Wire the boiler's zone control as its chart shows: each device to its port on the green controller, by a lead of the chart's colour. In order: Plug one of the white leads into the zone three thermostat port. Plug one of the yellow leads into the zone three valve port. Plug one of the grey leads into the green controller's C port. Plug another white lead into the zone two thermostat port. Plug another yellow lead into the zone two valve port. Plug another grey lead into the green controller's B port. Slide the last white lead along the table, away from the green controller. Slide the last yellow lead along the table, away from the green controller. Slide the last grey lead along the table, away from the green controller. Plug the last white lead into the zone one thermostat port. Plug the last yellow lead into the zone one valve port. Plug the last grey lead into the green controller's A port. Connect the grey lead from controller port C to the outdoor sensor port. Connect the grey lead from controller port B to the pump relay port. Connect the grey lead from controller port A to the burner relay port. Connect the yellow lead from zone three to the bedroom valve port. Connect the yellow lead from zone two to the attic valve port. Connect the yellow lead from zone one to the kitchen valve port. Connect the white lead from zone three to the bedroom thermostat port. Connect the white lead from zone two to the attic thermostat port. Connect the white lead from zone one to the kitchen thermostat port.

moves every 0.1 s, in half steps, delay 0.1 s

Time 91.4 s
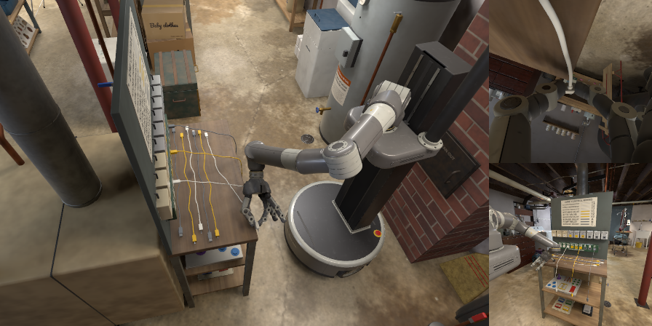C551 R525777401503563422592529527009t500482675i530604672m500514677r470609669e585678402

R493444481501504496500i500492504r500492504e518464489
R490428472503504495500t500511496m500484494
R487414466502504493500t500513495m500481492r500496502
R483404461502506491500t500515494m500478490r500495502
R485402461504506491500t500517493m500475488r500495502e533436493
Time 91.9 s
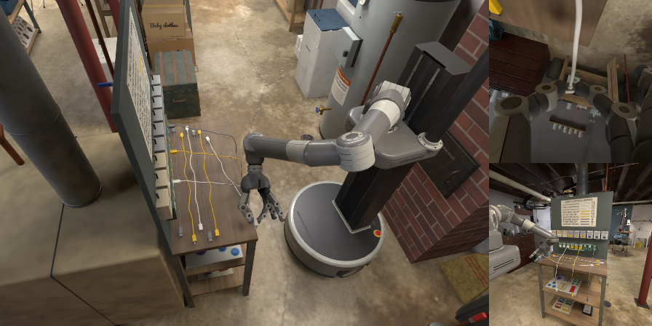C551 R522757394503564424594523523009t500482675i530595676m500515678r470599674e590666399

R485402461504506491500t500519492m500472486e534440495
R485402461502508491500t500521491m500469484e529442500
R484402463502508491500e526442505
R486402463502506491500e525444508
R485402461502506491500t500520491e524448510
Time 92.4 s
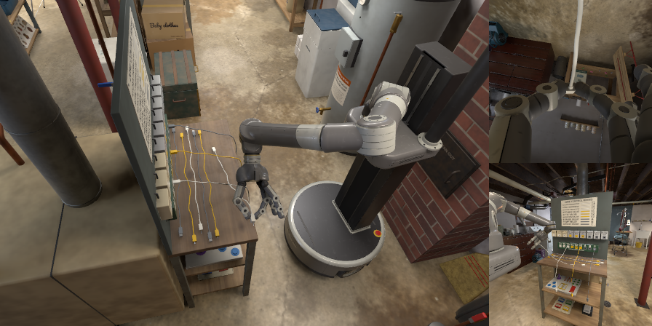C551 R517730383504566425598514517008t500483675i530595676m500515678r470595676e599648398

R485402461502506491500e522452511
R484402463502506493500
R484402463502506493500
R485402461502506491500
R485400461502506491500e507464519
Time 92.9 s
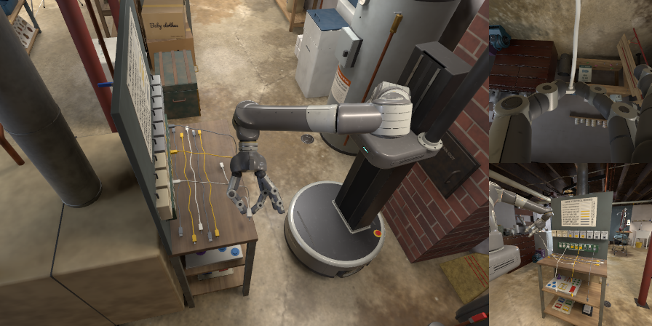C551 R513702372504568427599505511008t500483675i530595676m500515678r470595676e604635402

R484402463502508493500
R486404463502508493500
R484404465502508491500
R483408476502508491500
R479420500500512494500e492478525
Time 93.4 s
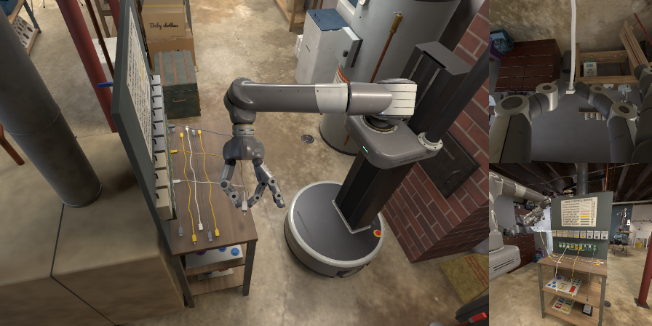C551 R509675362505570429600497503008t500483675i530595676m500515678r470595676e604625409

R478434525499516496500e499480519
R476448556499522498500t500518492m500472486r500499501e507476517
R474460580500526500500t500515493i500499500m500475488e513474517
R473466590498528501500t500510496i500497501m500483493r500497501e513476517
R472468595500528500500i500499500r500498501e509480516
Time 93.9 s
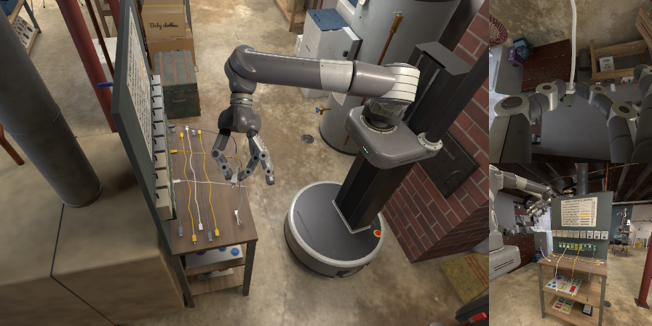C551 R502660375492570429598494483009t500483675i530594677m500515678r470595677e605618415

R470468595500528500500t500510496m500484493e504482515
R470470595500528500500t500512495i500501500m500481491r500501499e500484516
R470470595500528500500t500509497m500485494e498484517
R472470593502528499500e496488516
R475472584502524499500e495492514
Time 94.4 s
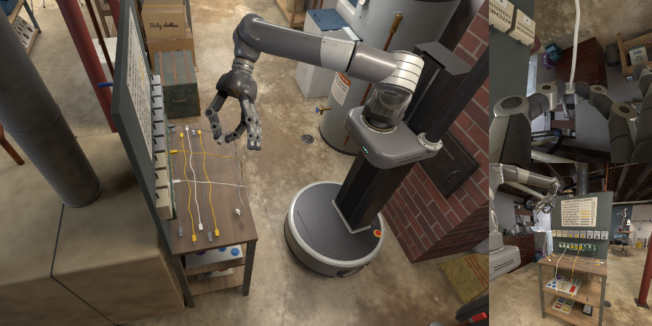C551 R493651402474570433590493458009t500482676i530594677m500515678r470593676e606613419

R480476570500520500500r500501500
R485482550500516500500i500501499
R490490530500510500500
R495496512
R499500502502502501500
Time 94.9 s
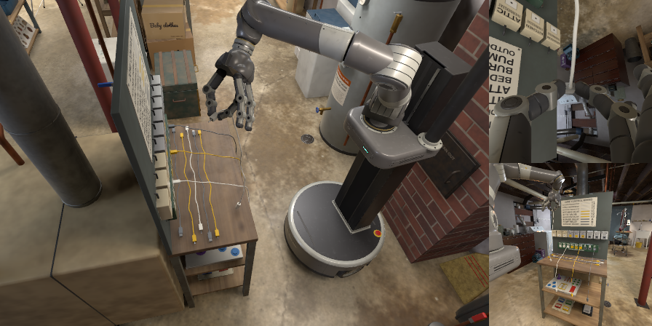C551 R489646417464570438583493445009t500482676i530594676m500515678r470594676e604611423

R501500502
hold
hold
R500490500
R499476498
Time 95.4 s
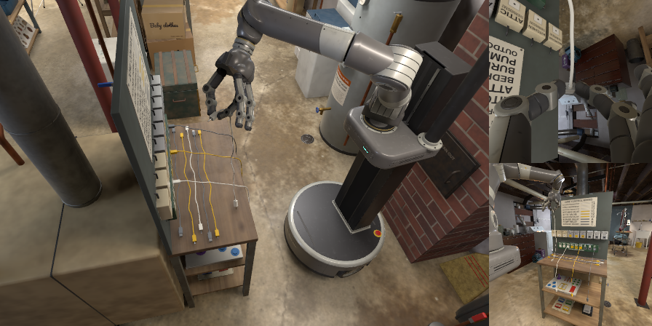C551 R488646417464570439583494444009t500482676i530595676m500515678r470594676e605611423

R502452499
R502432501
R507418504e502478531
R514416505e504478530
R520430505e511476526
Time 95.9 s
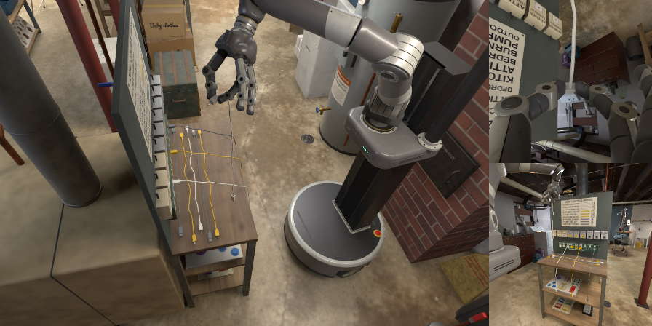C551 R490629417463570439583494444009t500482676i530595676m500515678r470594676e605606428

R524448506e517478518
R531472508e525484508
R538490510e533486499
R542500511e538488494
R545504514e540488493
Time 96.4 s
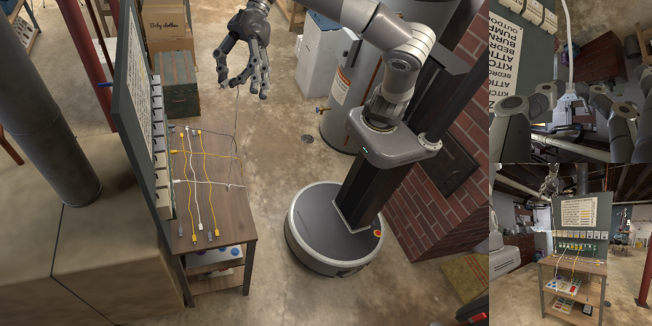C551 R498619419463570439583494444009t500482676i530595676m500515678r470594676e612601432

R548506516t500511495m500483492e540488493
R548504516t500514494m500479490e540490493
R548504516t500516493m500476489
R548504516t500517492m500473487
R547504514t500519491m500470485
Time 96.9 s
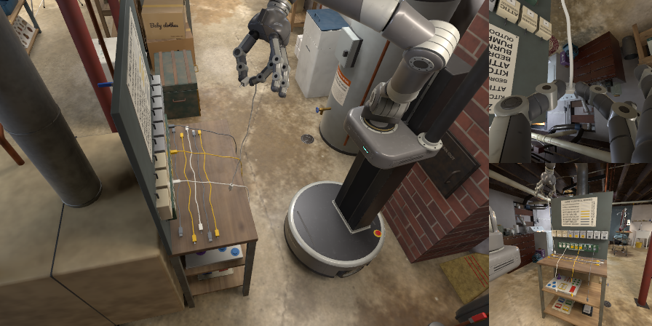C551 R512621424463570439582495444009t500482675i530595676m500515678r470594676e624598429

R547504514t500520491m500469484
R545508514
R542516515501500498500
R531534514501504498500
R520554511499510498500
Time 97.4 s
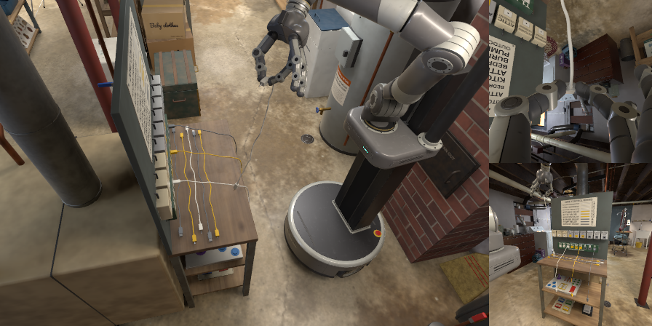C551 R524624428463570439582494443008t500483675i530595676m500515677r470594676e635598426

R508576506499514498500t500516493i500499501m500474487r500499500e505538445
R497592505502518499500t500510496i500497501m500482492r500497501
R487602504502520499500t500508497i500498501m500486494r500499501
R480602503500520500500t500510496m500482492
R476600503500520500500t500513495i500502500m500479491r500501500
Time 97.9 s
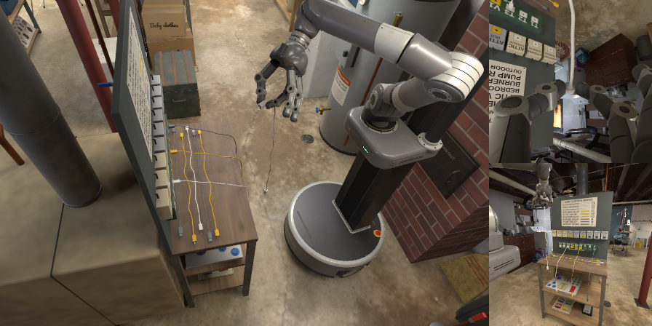C551 R524648429454570446572494431009t500482675i530593677m500515678r470593677e636609412

R470600498502518499500t500515494m500476489r500501499e478558452
R467600494502516499500t500517493m500473487e471558456
R465598495502516499500t500519491m500470484e471556462
R464598497500514500500t500520491m500469484e472554466
R464598496500514500500e471556471
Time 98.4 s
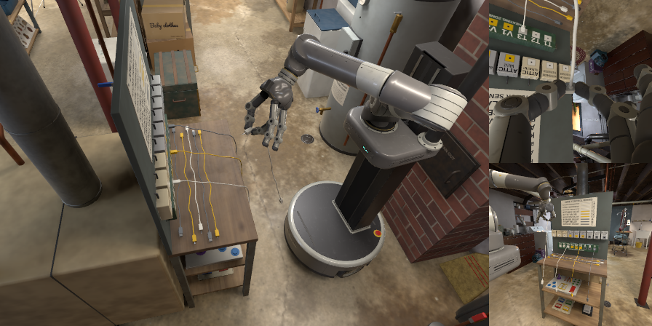C551 R515676429446570454560494420008t500483675i530595677m500514677r470594676e630623400

R462598496500514500500i500500499e471558471
R463596494500514500500
R463598494500514500500
R463598494501514502500e475564476
R461594494501514502500e473570478
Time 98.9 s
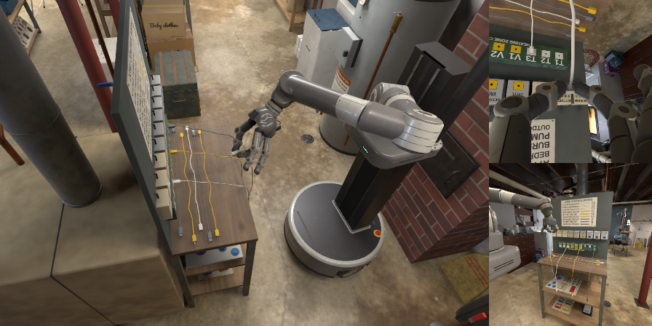C551 R504704428441570461549493413008t500483675i530594676m500514677r470594676e621638393

R458590491500514500500e476566482
R449578489500512500500e470560490
R442564485500510500500e467556494
R433550483500510500500e465552499
R424538481501510502500
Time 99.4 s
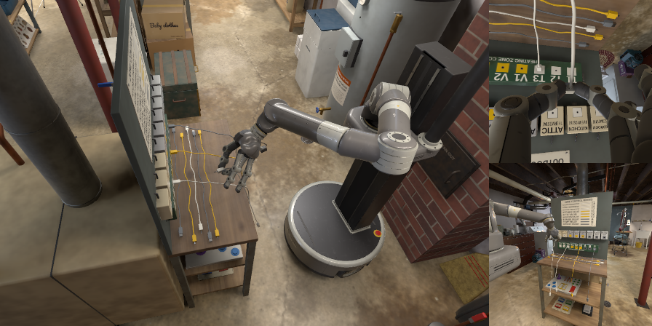C551 R490726426437571469538493408008t500483675i530595676m500514677r470594676e612656390

R419534479501510502500
R419532479500510500500e458542512
R428528480500508500500e465542510
R439524482499508502500
R454516484
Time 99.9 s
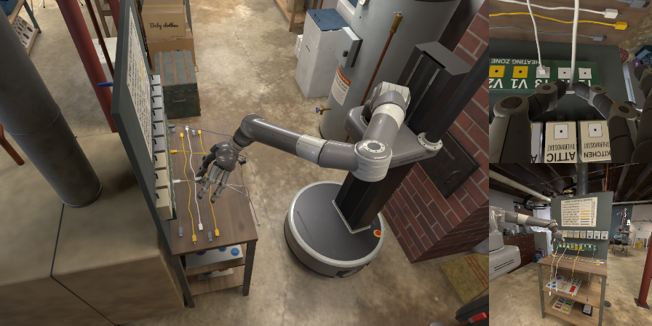C551 R469735422434571475530494405008t500483675i530595676m500514677r470594676e601667392

R470510488501502502500
R486502494t500519492i500500501m500470485
Rt500513495i500498501m500478490r500498501
R499498498t500508497m500486494
Rr500499501
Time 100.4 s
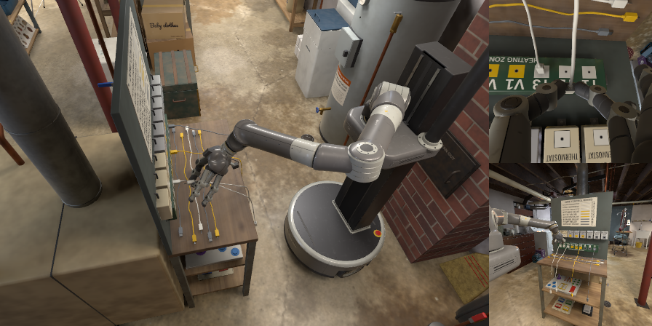C551 R464737421433570476528494404009t500482675i530594677m500514678r470594676e597671394

Ri500501500
R498506499498500501500r500501500
R493516498
R485530498499500502500
R476546496497500505500e485542506
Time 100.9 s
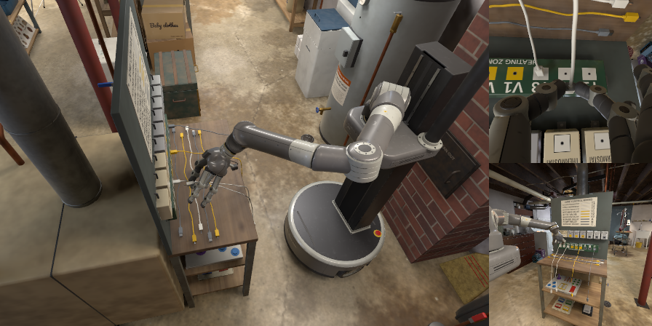C551 R462740420433570476528493404009t500482675i530594677m500515678r470594677e596672394

R472552495497500505500t500510496m500484493
R472550495498498507500
R474534497t500512495i500501499m500480491r500501499
R481518497t500514494m500477489
R488506495t500516493m500474487
